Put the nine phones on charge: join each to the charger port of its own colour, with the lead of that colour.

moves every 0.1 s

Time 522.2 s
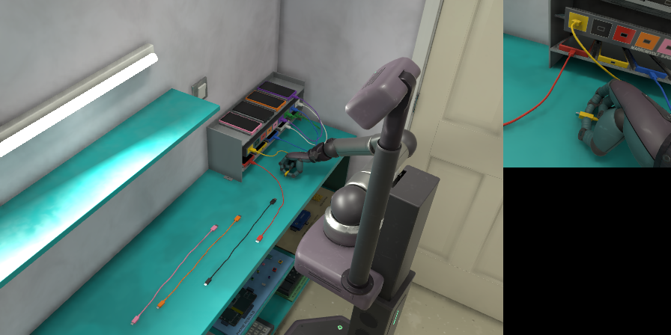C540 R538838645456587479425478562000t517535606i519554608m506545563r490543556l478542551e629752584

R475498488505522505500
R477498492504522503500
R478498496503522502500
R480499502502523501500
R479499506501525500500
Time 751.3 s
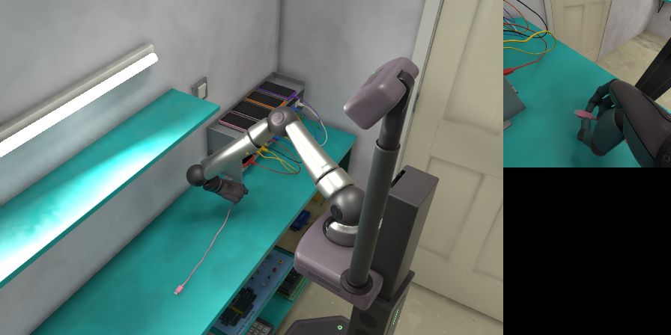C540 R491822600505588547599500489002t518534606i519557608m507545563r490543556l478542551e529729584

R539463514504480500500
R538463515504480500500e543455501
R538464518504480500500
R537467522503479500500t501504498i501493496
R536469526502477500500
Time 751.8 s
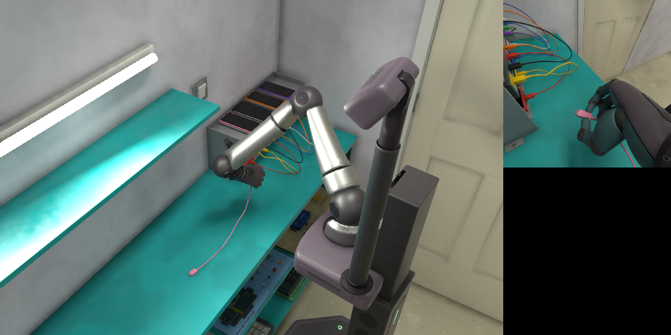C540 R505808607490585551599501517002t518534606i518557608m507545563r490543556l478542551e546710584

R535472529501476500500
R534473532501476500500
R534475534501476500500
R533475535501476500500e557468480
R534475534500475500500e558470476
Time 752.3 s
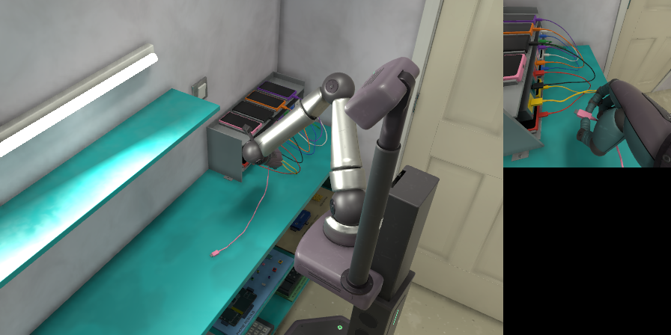C540 R518798620474585546587501549002t519534606i518557608m507545563r490543556l478542551e568695578

R532475534500475500500e556473473
R530477535500475499500t500505498
R524481535501477499500
R514486537501480500500i501492496
R504493537501484500500
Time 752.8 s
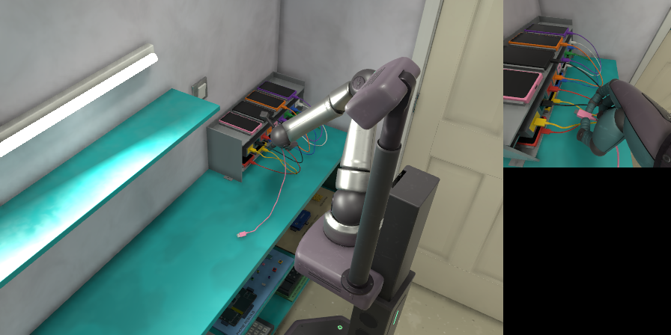C540 R527790634461585535568500574002t519534606i518557608m507545563r490543556l478542551e587687568

R494499536500488501500i501493496
R488503535500491500500
R485505534500492500500e502519522
R483506533501492500500
R483507533501492500500
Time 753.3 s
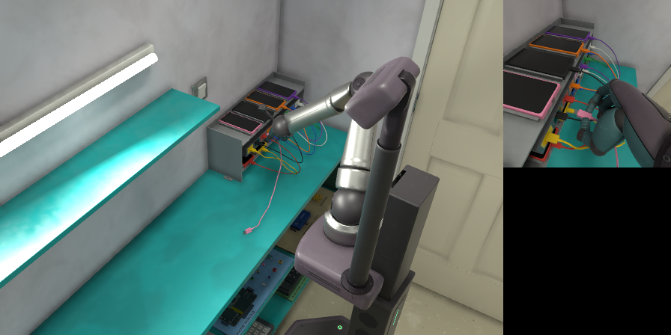C540 R522792648457585530557500582002t519534606i518557608m507545563r490543556l478542551e589692574

R485506529501493500500
R490504519
hold
hold
R500499499500500501500
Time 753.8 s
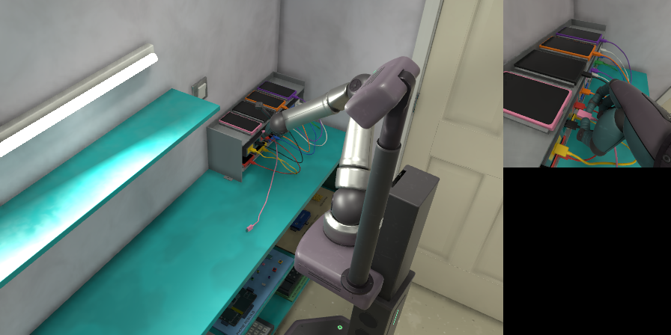C540 R518793654456585528553500585002t519534606i518557608m507545563r490543556l478542551e588697579

hold
hold
hold
hold
hold
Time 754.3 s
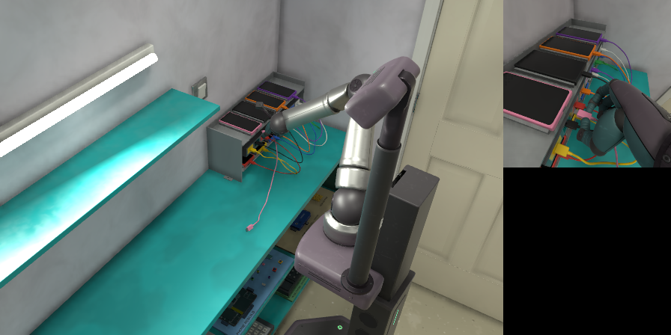C540 R518793654455585528553500585002t519534606i518557608m507545563r490543556l478542551e588697579

hold
hold
hold
hold
hold
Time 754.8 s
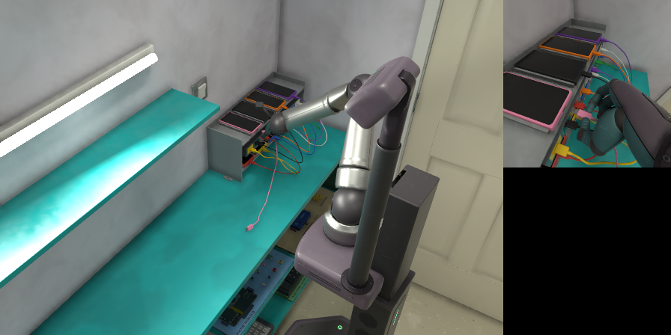C540 R518793654455585528553500585002t519534606i518557608m507545563r490543556l478542551e588697579

hold
hold
R498499501505497495500
R496499502509495492500
R493500503509494492500
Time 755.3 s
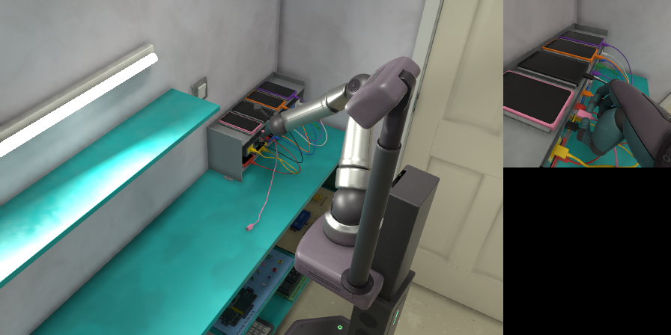C540 R518793655459586531550493586002t519534606i518557608m507545563r490543556l478542551e587697579

R491500504
R493499504
hold
hold
hold
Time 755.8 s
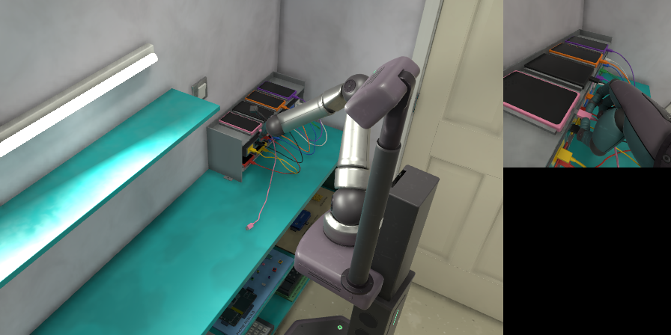C540 R516793656460586533548489587002t519534606i518557608m507545563r490543556l478542551e584698581

R500499499
hold
hold
R500499499
hold
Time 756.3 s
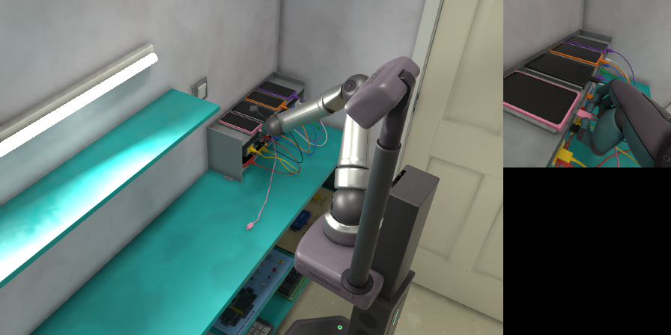C540 R515793656460586533548489587002t519534606i518557608m507545563r490543556l478542551e584698581

R499499498
hold
hold
hold
hold
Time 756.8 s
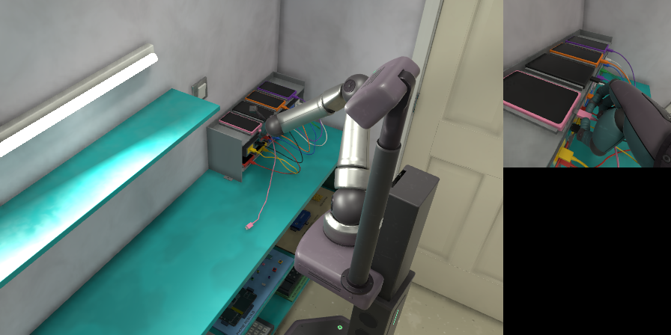C540 R515793656460586533548489587002t519534606i518557608m507545563r490543556l478542551e584698581

hold
hold
hold
hold
hold
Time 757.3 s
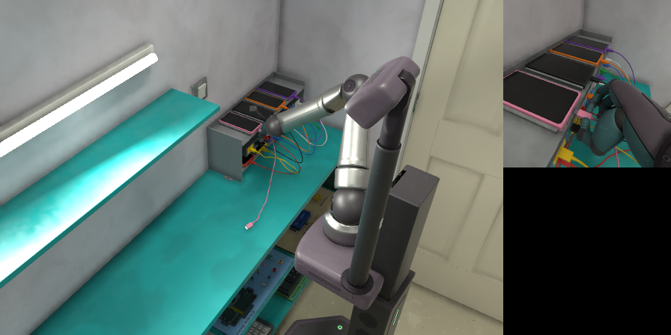C540 R515793656460586533548489587002t519534606i518557608m507545563r490543556l478542551e584698581

Rt500504498i502492495
hold
hold
hold
hold
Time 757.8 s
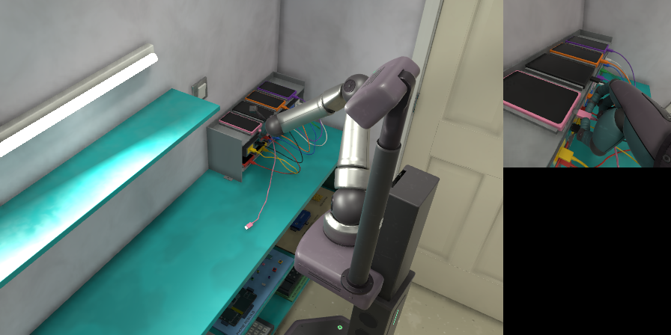C540 R515793656460586533548489587002t519534606i519556608m507545563r490543556l478542551e584698581

hold
hold
hold
R501499500499500500500
hold
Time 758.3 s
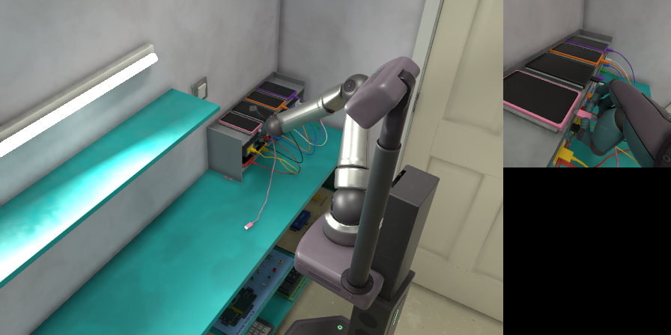C540 R515793656460586532548489587002t519534606i519556608m507545563r490543556l478542551e584698581

R500498501
R498498501
R497499501
R496499501
R496500501500501500500
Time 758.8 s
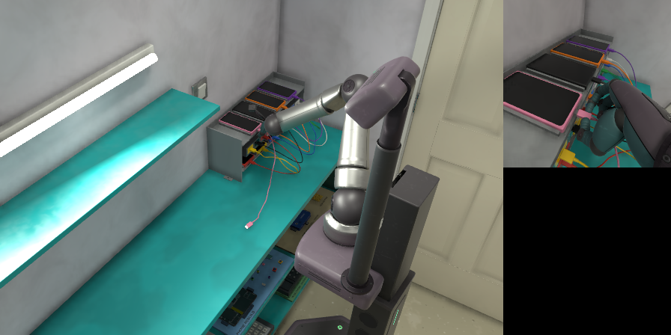C540 R514793657460586532548490587002t519534606i519556608m507545563r490543556l478542551e584698581

R496499501
R496499500500502500500t501505498
Rt501506497i501491494
Rt501508496i501489493
Rt501509496i502488493
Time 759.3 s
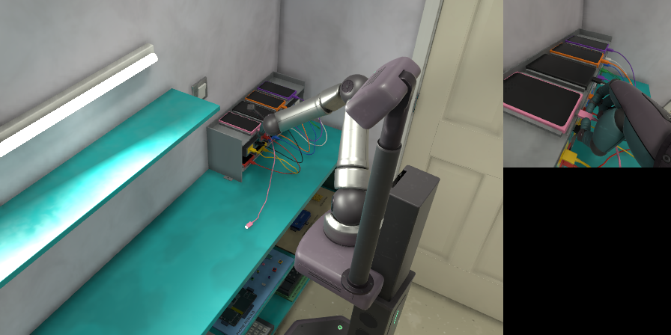C540 R514793657461586532550490586002t518534606i519556607m507545563r490543556l478542551e582698581

Rt502511495i503487492
Rt502512494i503486490
hold
Ri503486491
R498499500
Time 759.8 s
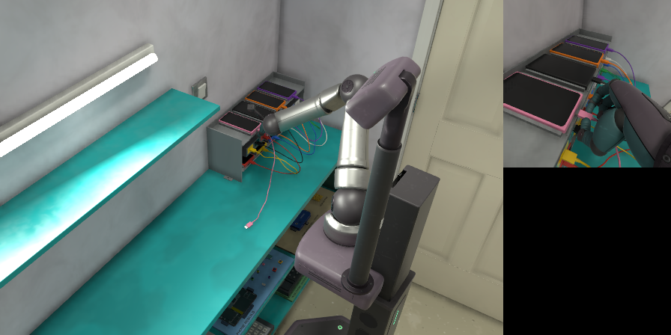C540 R514793657461586532550490586002t518534606i519556607m507545563r490543556l478542551e582698581

hold
hold
hold
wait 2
R500499499500499500500
R502500498500498500500
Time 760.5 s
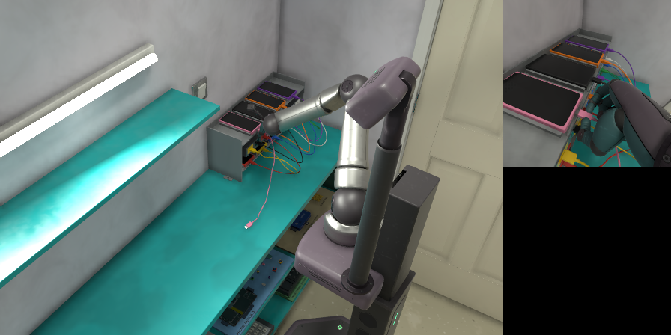C540 R514793657461586532549490586002t518534606i519556607m507545563r490543556l478542551e583698581

hold
R502501499
R502500499t501508496i502490493m500500499
Rt501504499i501493496l500500499
hold
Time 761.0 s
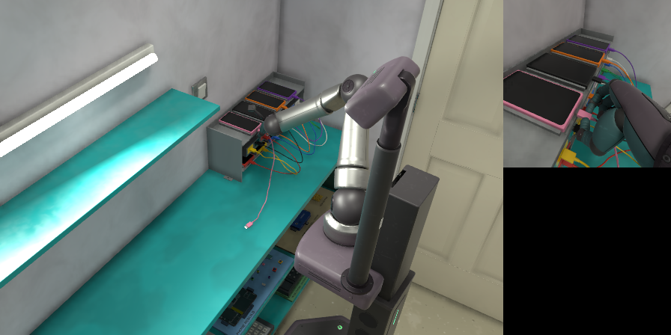C540 R514793657460586532548490587002t519533607i519556607m507545562r490543556l478542551e583698581

hold
Rt500505498
hold
R502499499
hold
hold
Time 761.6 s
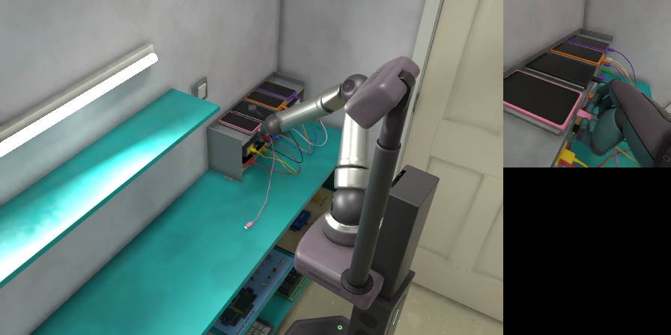C540 R514793657460586532548490587002t519533607i519556607m507545562r490543556l478542550e583698581

R500499500499500499500
R498499500499500498500
R497498501499501498500
R496498501
hold
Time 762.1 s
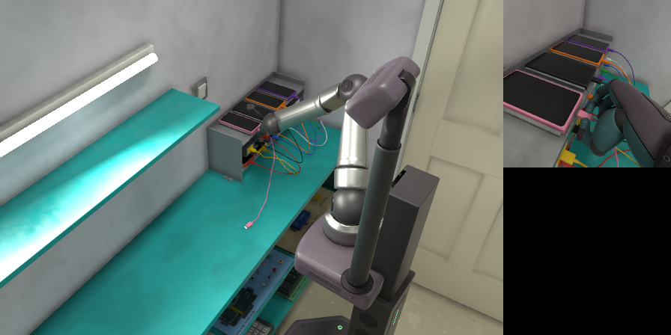C540 R514793658462587531549490587002t519533607i519556607m507545562r490543556l478542550e582698581

Rt501506497l500500501
R498500499t501507497i502492495
Rt501509496i502490494
Rt501510495i502489493
Rt501511494i502488492
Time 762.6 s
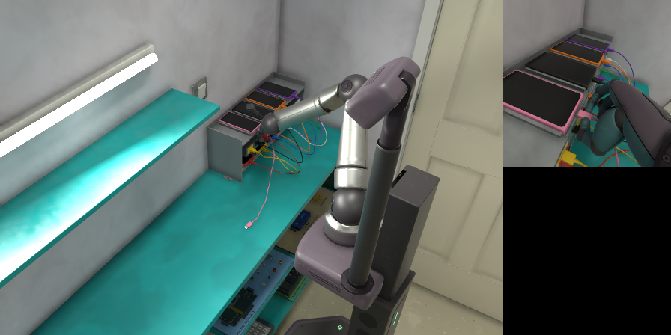C540 R514793658463587531549490587002t518534606i521556608m507545562r490543556l478542551e582698581

Rt502513494i502486491
hold
hold
hold
hold
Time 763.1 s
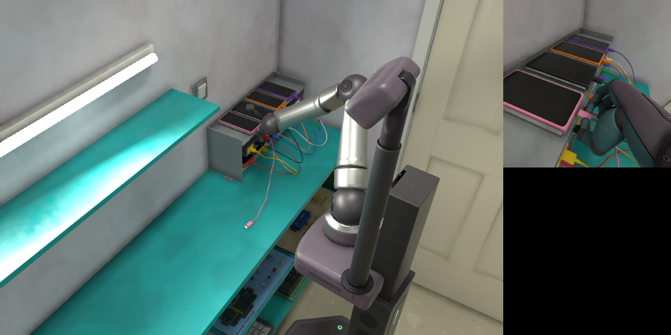C540 R513793658462587531549490587002t519534607i519556608m507545562r490543556l478542551e582698581

hold
hold
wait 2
R499499499499500501500t503520488i505481485m500500501r500500501
R498499500498500502500t504527482i507476479
R496499500498501502500t504527481i507475478
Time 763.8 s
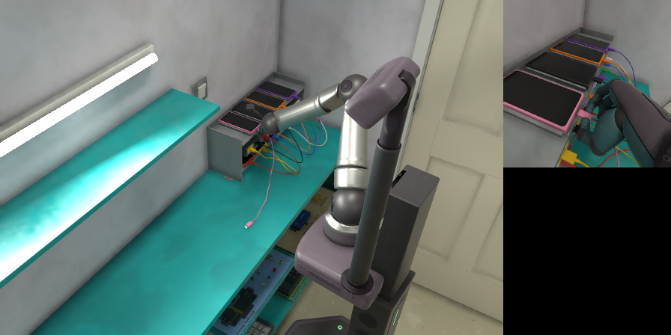C540 R513793658462587530549491587002t519534606i519556607m507545563r490543556l478542551e582698581

R495499501498501501500t504528480i507474478r500500499
R493498501499502500500
R491498502e496505504
hold
hold
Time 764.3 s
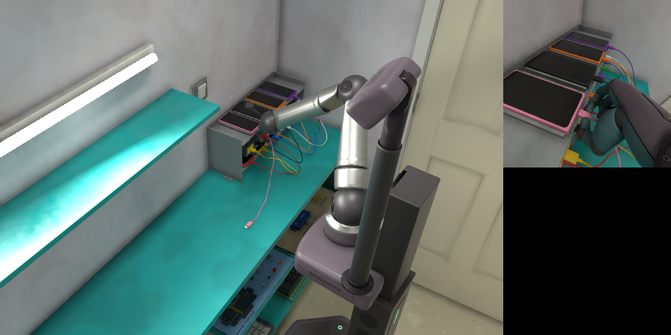C540 R513793658462588530551493586001t519534607i519556608m507545563r490543556l478542551e581699582

R493498501500500501500
hold
hold
hold
R492498502500498499500
R491498502500497498500
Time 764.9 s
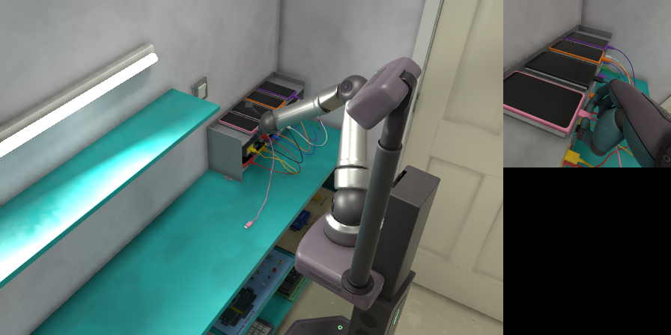C540 R513793658462588530551493586001t519534607i519556608m507545563r490543556l478542551e581700582

hold
hold
R492498501
hold
hold
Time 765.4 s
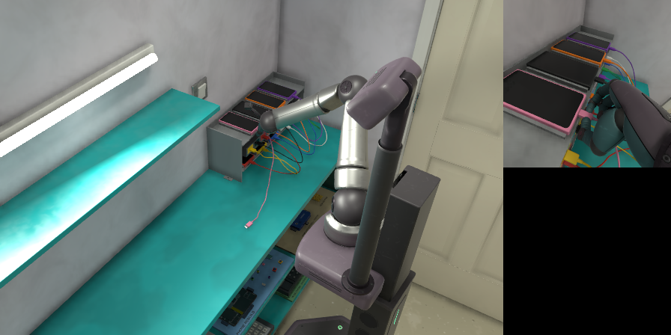C540 R512793658463588529549492587001t518535606i518557608m507545563r490543556l478542551e581700582

R496498500501497500500t502515492i503484490
R499499500502495499500t501500500i500499500
R499499499502495499500t500498500i499502500
R499499499502496499500t500496500i499504500
Rt500494500i499506499m500499503r500499502l500500501
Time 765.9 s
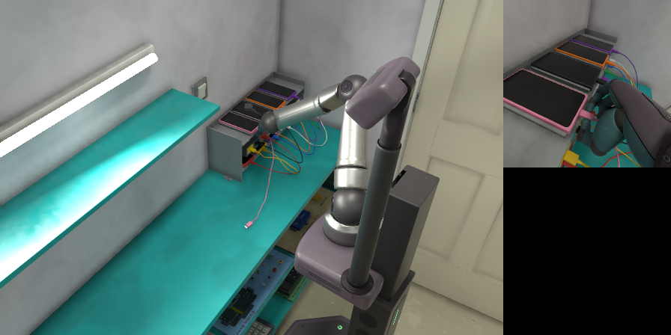C540 R512793658463588529545490589005t518532606i518559608m507545563r490543556l478542551e582699582

Rt500496500i500506499m500500506r500497503l500500503
Rt500499500i500503500m500500506r500498506l501498505
R503499498t500502500m500500506r500499504l501499503
R507499495m500499505l501498504
R513498492r500500502
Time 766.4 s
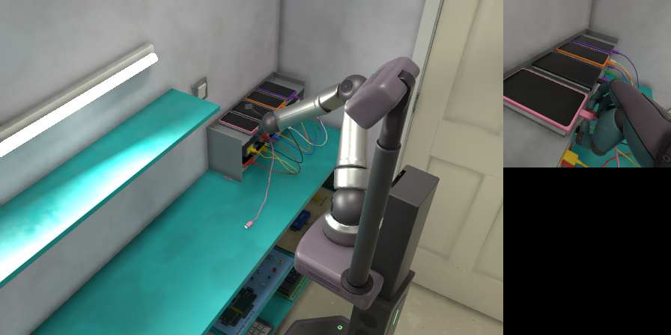C540 R512793658463588529545489589009t518530606i518564608m507544572r490540562l478540556e582699582

R517497489m500500502l501499503
R519497488r500500502
R514497491r500500502
Rr500500502l500500501
Rr500500502
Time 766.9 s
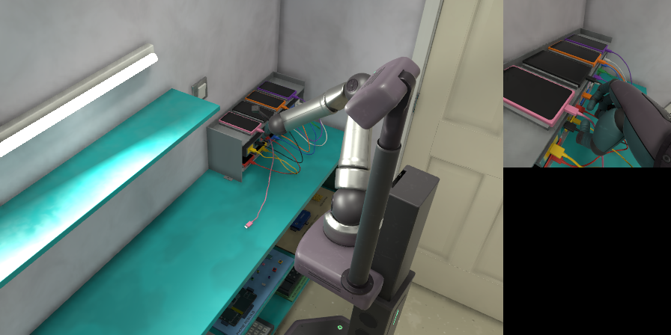C540 R518792655463588529545489589008t518531606i518564608m507544574r490540565l479539559e586695578

hold
hold
hold
R508487493t500499500
R514478486499499501500t499496500i499503500
R515479476499494501500e518477473
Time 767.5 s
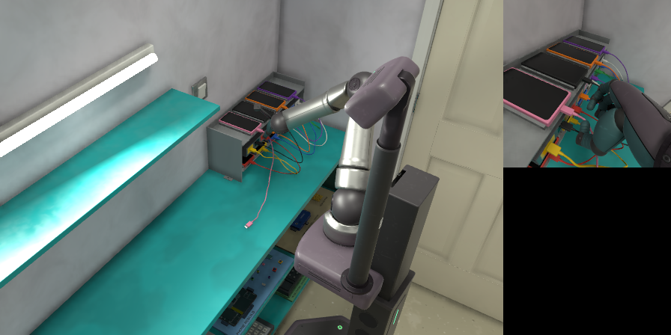C540 R521789652462588529544490589012t517528606i517566608m507544574r490540566l479539560e587693575

R510490467498487502500e522483476
R503507461499481502500e524494486
R496518458499477502500e526503495
R493526455499476502500e529512504
R491528454498475502500e532518509
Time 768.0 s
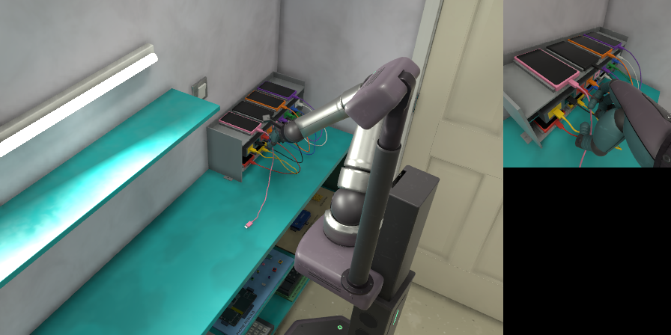C540 R520793636454587516519492598014t517527606i517567608m507544574r490540566l479539560e596690570

R491528453498475502500e534524512
R491527453498475502500
R491527453498475502500
R491527453498474502500
R491528454498474502500
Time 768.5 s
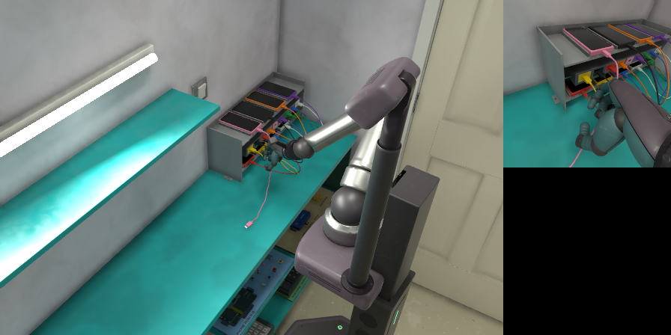C540 R516804617450587497485495599014t517527606i517567608m507544574r490540566l479539560e609700575

R491528454498475502500
R490528454498475502500
R490528454498475501500
R490529454497475501500
R490529454497475501500
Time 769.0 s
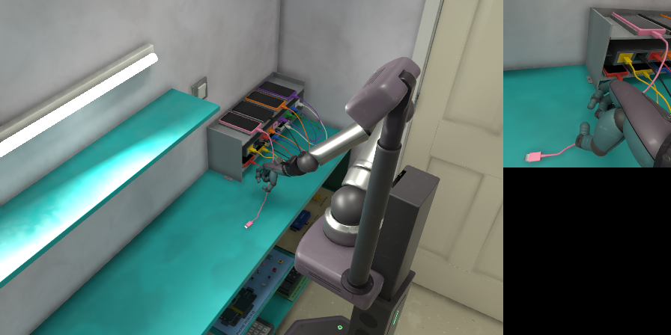C540 R512816599453585477452497588014t517527606i517567608m507544574r490540566l479539560e617714580

R490530455497475501500
R491530456498475500500
R491532458498475500500
R492532462498477500500
R494524473498483500500
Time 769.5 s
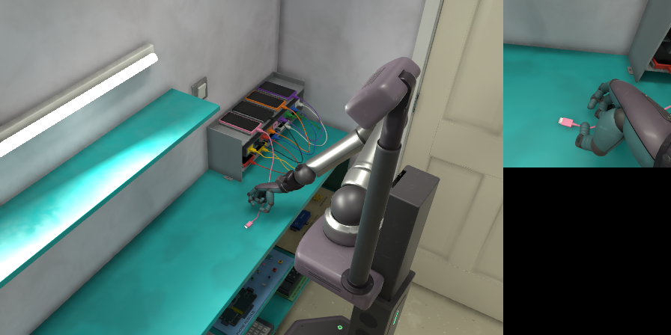C540 R508828581463584460426499567014t517527606i517567608m507544574r490540566l479539560e617728587

hold
R499504494
hold
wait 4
R499499500
hold
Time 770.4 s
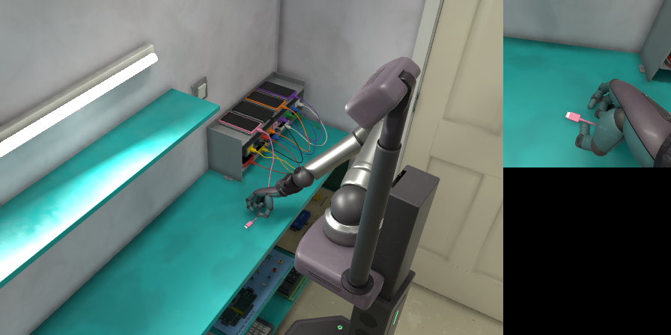C540 R508830579466584457422500563014t517527606i517567608m507544574r490540566l479539560e615731589

hold
hold
hold
R495506495
R489513491500501500500
R485519488
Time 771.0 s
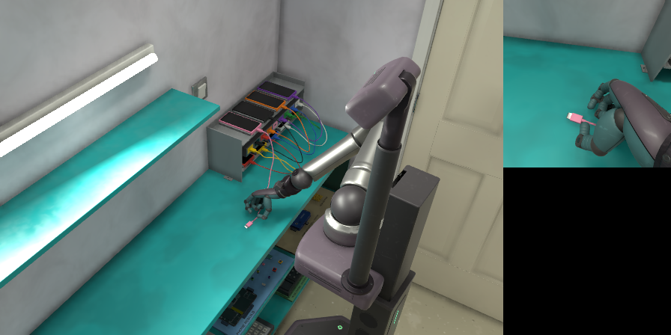C540 R506832578465584457422500563014t517527606i517567608m507544574r490540566l479539560e614733590

R485522489
R490521492501501500500
R494520494
R498517496
R499514498500500500500
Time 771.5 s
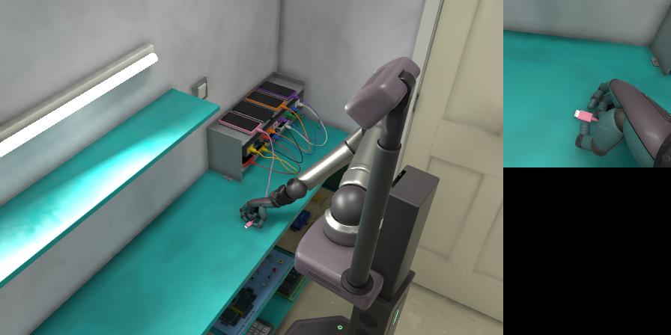C540 R502841575465584458423500564014t517527606i517567608m507544574r490540566l479539560e610743595

R500509499
hold
Rt500505500i501495500
hold
hold
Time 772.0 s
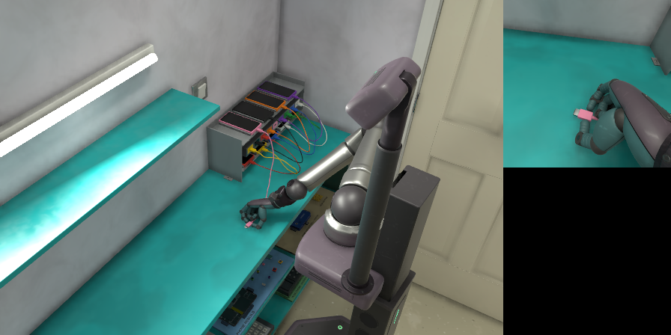C540 R502841575465584459423499564008t518530606i518563607m507544574r490540566l479539560e610744595

Rt499502501i500496501
Ri500496501
Rt499502501i500496501
Rt499503500i500498500
Rt499501499i500498499
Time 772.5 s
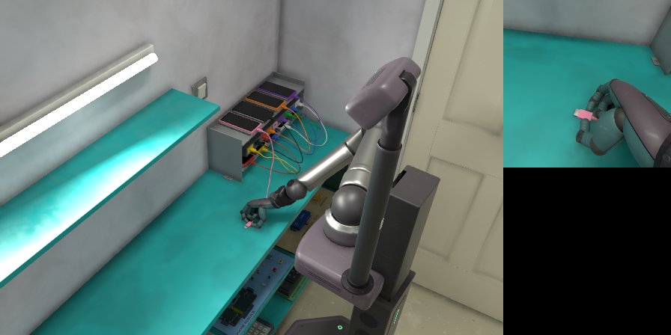C540 R502841575465584459423499564005t519532606i518560608m507544574r490540566l479539560e610744595

Rt499504498i500495498m500500498r500500498l500501498
Rt500507497i501492497m500500497r500500497l501500497
R500502499m500500497l501500497
R501497499t500507497m500500497r500500497l501500497
R500488499m500500497r500500497
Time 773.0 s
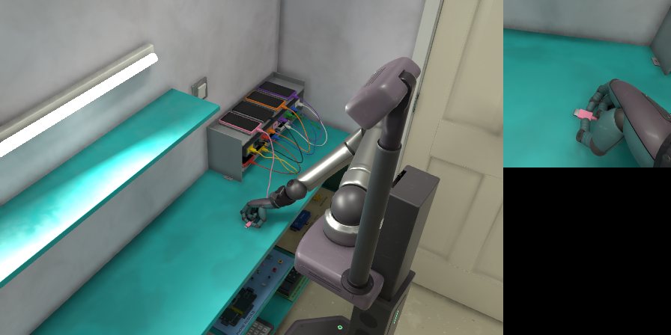C540 R502841576465584459423499564004t519533606i518560608m507544570r490540562l479539556e610744595

R500475499t500507497m500500497r500500497l500500498
R500471499m500500497r500500497l500500498
Rt499504499i501495498m500500497l500500498
Rt499503499i501496498m500500497r500501498l500501498
Rm500501498
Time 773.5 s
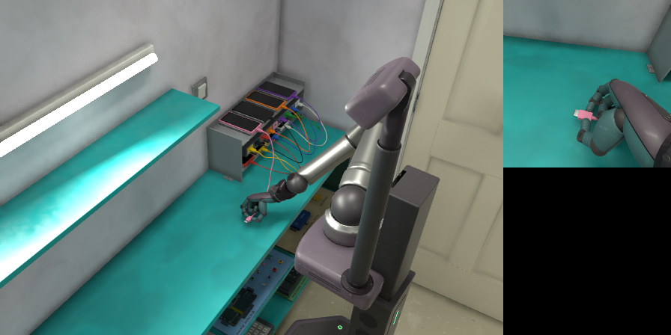C540 R502833575465584458423500564004t518533606i518560608m507544565r490540558l479540553e609735593

Rr500502499l500501500
R500499499l500501500
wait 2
R510489509500505500500
R519479520500510500500t501503499m500500501
R528470529500514500500t501502499r499500501l500500501e534472474
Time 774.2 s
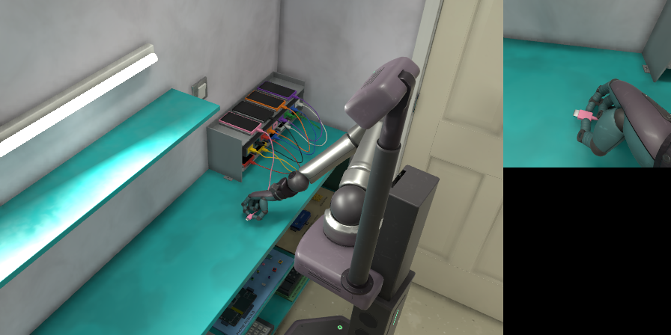C540 R504831578463584460426500567005t518533606i518560608m507545564r490542558l478541552e612732591

R531468532500516500500m500499502e534469471
R531467532500516501500e532468468
R531467532500516501500i500497499r500500501l501499501e527466467
R532467534500518500500m500500501e524466465
R533467535500520500500e521466464
